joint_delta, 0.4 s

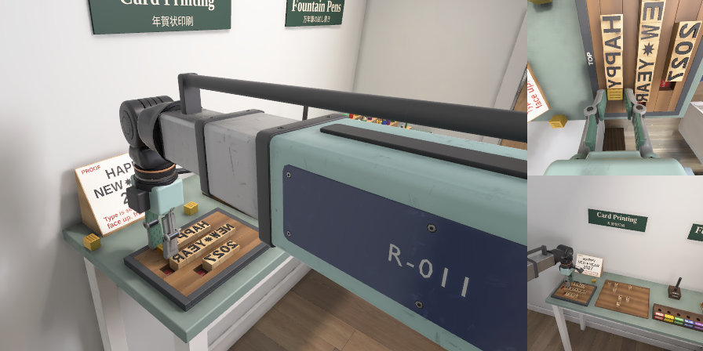R joints 56 83 85 85 0 -83 78, 395 -523 34, 0 0 -100, -71 71 0, 30. Torso joints 665. Base. Camera 294 6 434, -12 -89 -44, -99 11 5

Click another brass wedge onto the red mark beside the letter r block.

R496514501501500485503500 B500500500
